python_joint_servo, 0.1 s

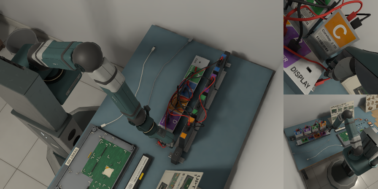R joints 92 49 112 -23 -12, 44 -560 39, -13 -9 -99, 12 -99 7, 0, tips 15 40 125, 17 52 126, 6 43 71. Torso joints 681. Base. Camera -350 -760 1431, 36 27 -89, 47 -88 -7
arm.servo_j([1.613, 0.848, 1.960, -0.398, -0.210])
arm.gripper.move(0.000)
arm.move_thumb(0.015, 0.040, 0.125)
arm.move_index(0.017, 0.052, 0.126)
arm.move_middle(0.006, 0.043, 0.071)
torso.move(0.681)
base.move(0.000, 0.000, 0.000)

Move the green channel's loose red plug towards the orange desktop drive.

arm.move_thumb(0.016, 0.054, 0.119)
arm.move_index(0.019, 0.038, 0.120)
arm.move_middle(0.006, 0.044, 0.068)
